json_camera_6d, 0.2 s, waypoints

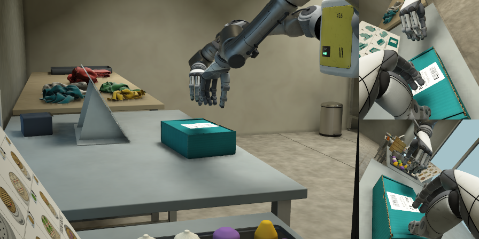R 78 -75 1821, -5 95 -30, -10 -31 -95, 24, tips 15 30 135, 25 70 135, 6 71 135, -12 72 131. L 125 -58 1591, 2 98 20, 49 17 -85, 40, tips 14 -23 135, 25 -79 136, 6 -79 136, -12 -80 131. Base. Camera 1182, 0 -98 -18
{"right": {"position": [0.078, -0.075, 1.821], "rotation": [0.993, 0.020, -0.113, -0.102, -0.305, -0.947], "gripper": 0.024, "thumb": [0.015, 0.030, 0.135], "index": [0.025, 0.070, 0.135], "middle": [0.006, 0.071, 0.135], "ring": [-0.012, 0.072, 0.131]}, "left": {"position": [0.125, -0.058, 1.591], "rotation": [0.870, -0.114, 0.479, 0.492, 0.166, -0.854], "gripper": 0.040, "thumb": [0.014, -0.023, 0.135], "index": [0.025, -0.079, 0.136], "middle": [0.006, -0.079, 0.136], "ring": [-0.012, -0.080, 0.131]}, "base": [0.000, 0.000, 0.000]}

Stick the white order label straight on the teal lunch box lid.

{"right": {"position": [0.073, -0.086, 1.836], "rotation": [0.993, 0.019, -0.112, -0.101, -0.305, -0.947], "gripper": 0.028, "thumb": [0.015, 0.028, 0.135], "index": [0.025, 0.074, 0.135], "middle": [0.006, 0.074, 0.135], "ring": [-0.012, 0.074, 0.131]}, "left": {"position": [0.129, -0.067, 1.557], "rotation": [0.866, -0.109, 0.488, 0.499, 0.160, -0.852], "gripper": 0.044, "thumb": [0.013, -0.020, 0.135], "index": [0.025, -0.081, 0.136], "middle": [0.006, -0.081, 0.136], "ring": [-0.012, -0.082, 0.131]}, "base": [0.000, 0.000, 0.000]}
